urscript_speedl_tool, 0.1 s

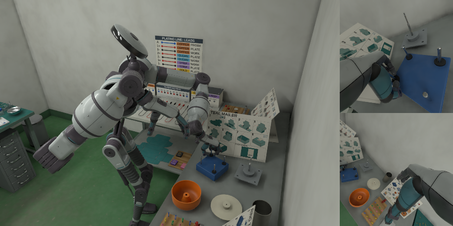R -28 553 789, 1 100 0, 99 -1 -11, 119, tips 21 -14 152, 30 130 154, 6 130 155. L 240 1063 1241, 1 100 0, -99 1 -11, 10, tips 24 -36 134, 26 -78 135, 9 -55 79. Base. Camera 1127, -2 51 86, 100 3 0

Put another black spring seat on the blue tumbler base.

speedl(in_tool([0.000, 0.000, 0.000, 0.00, 0.00, 0.00]), a=5) # right
rq_move(0) # right
set_thumb([0.000, 0.000, 0.000]) # right
set_index([0.000, 0.000, 0.000]) # right
set_middle([0.000, 0.000, 0.000]) # right
speedl(in_tool([0.004, 0.005, 0.004, 0.00, 0.00, 0.00]), a=5) # left
rq_move(255) # left
set_thumb([0.000, -0.010, 0.001]) # left
set_index([0.006, 0.018, -0.001]) # left
set_middle([0.000, 0.000, 0.000]) # left
set_base([0.000, 0.000, 0.00])
